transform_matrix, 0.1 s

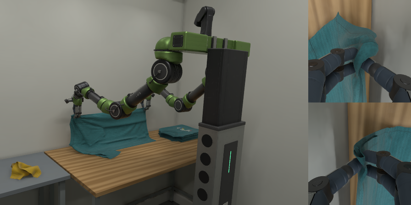R 813 -267 1051, 22 2 -98, -97 -12 -22, 0, tips 0 -4 145, 12 12 146, -12 12 146. L 813 343 1051, 22 -3 -98, 97 -12 22, 0, tips 0 7 145, 12 -10 147, -12 -10 146. Base. Camera -807 1124 1449, 72 -67 -16, -67 -74 5
right matrix: 0.118 -0.969 0.216 0.813 -0.993 -0.115 0.024 -0.267 0.001 -0.217 -0.976 1.051; gripper: 0.000; thumb: 0.000 -0.004 0.145; index: 0.012 0.012 0.146; middle: -0.012 0.012 0.146
left matrix: 0.124 0.968 0.216 0.813 0.992 -0.121 -0.030 0.343 -0.003 0.218 -0.976 1.051; gripper: 0.000; thumb: 0.000 0.007 0.145; index: 0.012 -0.010 0.147; middle: -0.012 -0.010 0.146
base: 0.000 0.000 0.000

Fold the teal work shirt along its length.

right matrix: 0.118 -0.968 0.222 0.815 -0.993 -0.116 0.021 -0.267 0.005 -0.223 -0.975 1.052; thumb: 0.000 0.027 0.124; index: 0.012 -0.013 0.134; middle: -0.012 -0.013 0.134
left matrix: 0.124 0.968 0.218 0.815 0.992 -0.120 -0.030 0.344 -0.003 0.220 -0.975 1.052; thumb: 0.000 -0.024 0.125; index: 0.012 0.016 0.133; middle: -0.012 0.013 0.134
